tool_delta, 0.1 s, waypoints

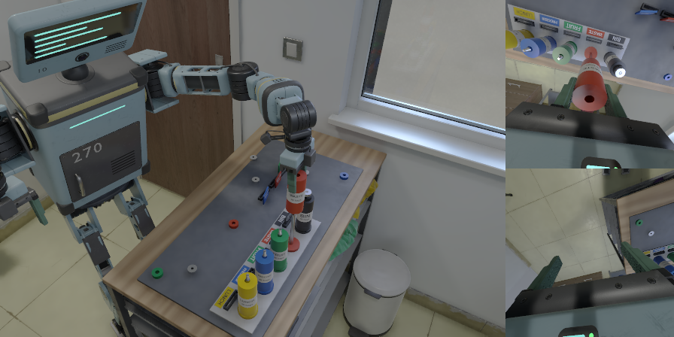R -505 667 577, 7 100 -6, 59 0 81, 110. L 122 739 831, 6 100 -3, 51 0 86, 48. Base. Camera 1025, 0 64 77, 100 0 0

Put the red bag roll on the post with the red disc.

R500500500500501501500 L502501525500500499494 B500500500
